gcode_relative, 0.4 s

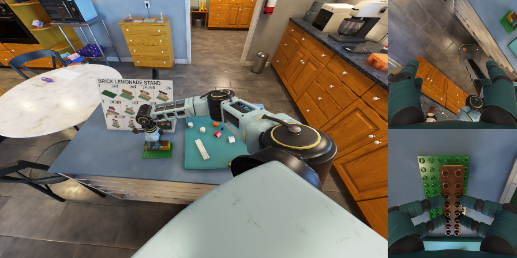R 509 -137 43, 0 3 -100, 75 -66 -2, 20, tips 19 -18 108, 19 18 107, -19 18 107, -19 -18 107. L 351 355 565, 0 0 -100, 0 -100 0, 112, tips 19 66 131, 19 -66 131, -19 -66 131, -19 66 131. Base. Head -41 52. Camera 103 -48 647, 46 -40 -79, -66 -75 0

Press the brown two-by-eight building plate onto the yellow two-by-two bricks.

T1 G91 G1 X-0.4 Y0.0 Z-6.2 A1.0 B0.9 C0.0 S5.0
T2 G91 G1 X-0.9 Y-0.1 Z0.3 A0.0 B-0.1 C0.0 S111.7
